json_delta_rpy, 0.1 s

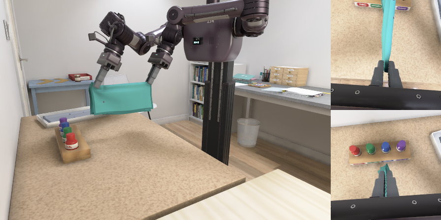R 730 -117 207, 46 -20 -86, -41 -91 0, 3. L 534 -31 205, 46 -21 -87, -40 -91 1, 9. Base. Camera 1232 570 335, -77 -58 -27, -60 80 0

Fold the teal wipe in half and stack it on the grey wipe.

{"right": {"grip": 0.05}, "left": {"grip": 0.05}, "base": {"forward": -1.7, "left": -20.8, "turn_left": 0.1}}
